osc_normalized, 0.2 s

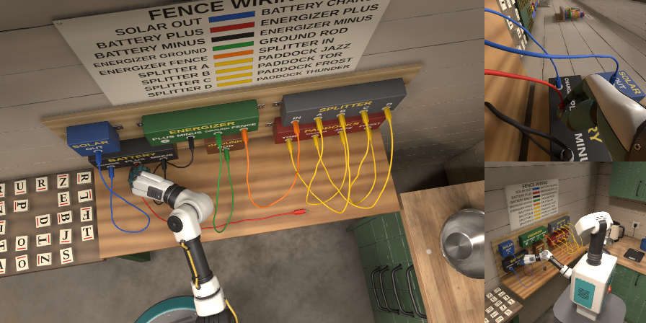R 627 -150 104, 84 15 -53, 11 90 43, 0, tips 18 40 123, 16 61 126, 6 45 63, -10 43 56, -22 42 51. Base. Camera 245 -340 1293, 26 -8 -96, -29 -96 0

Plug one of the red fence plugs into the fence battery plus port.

[0.006, -0.001, -0.002, 0.000, 0.000, 0.000, 1.00, 0.004, -0.007, 0.006, 0.001, -0.006, -0.006, 0.000, 0.000, 0.000, 0.000, 0.000, 0.000, 0.000, 0.000, 0.000, 0.000, 0.000, 0.000]
